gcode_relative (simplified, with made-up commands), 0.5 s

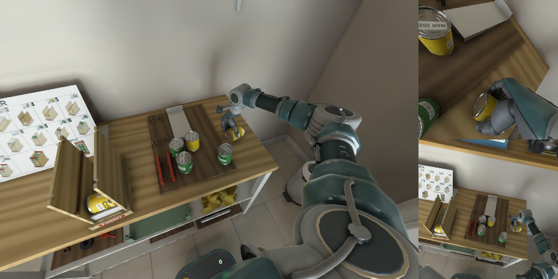R 551 -362 858, -46 -8 -89, 87 15 -47, 61, tips 15 7 125, 21 84 125, 4 84 126, -12 83 122, -27 83 109. Base. Head -25 50. Camera 123 -38 1448, 57 -27 -77, -43 -90 0

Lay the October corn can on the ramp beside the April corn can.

G91 G1 X0.2 Y0.1 Z1.0 A0.0 B0.0 C0.0 S42.9
M100 (thumb) 2.4 38.1 -9.6
M100 (index) 0.1 -19.1 -3.6
M100 (middle) 0.4 -9.8 -2.8
M100 (ring) -0.1 -2.6 -0.9
M100 (little) 0.0 -2.6 0.2
